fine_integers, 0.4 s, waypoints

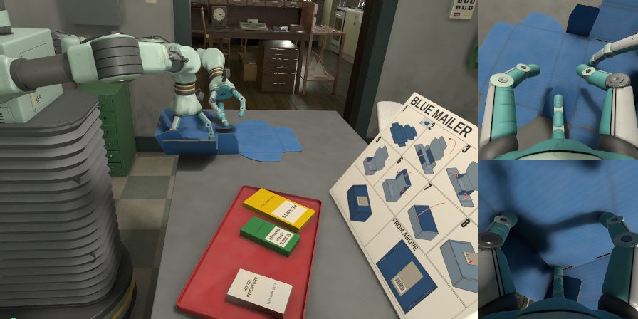R 516 -24 855, 0 0 -100, 51 -86 0, 137, tips 0 -76 147, 66 38 146, -66 38 146. L 653 53 898, 21 -74 -64, -75 -54 38, 66, tips 0 41 147, 35 -21 147, -36 -20 147. Base. Camera 582 -1014 1308, 9 88 -47, 100 -8 4
51619,-2450,85544,-30274,-8332,-36,13665,0,-7592,14664,6592,3850,14643,-6649,3827,14616,65331,5282,89779,21904,-8930,6785,6559,0,4080,14658,3514,-2066,14672,-3554,-2006,14658,0,0,0

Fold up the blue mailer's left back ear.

51608,-2720,83740,-30299,-8329,-24,12178,0,-6955,14845,6707,3831,14670,-6250,3426,14917,64793,8265,91273,23333,-10411,4946,4993,0,3133,14560,2534,-1487,14475,-2540,-1456,14473,2,-4,1
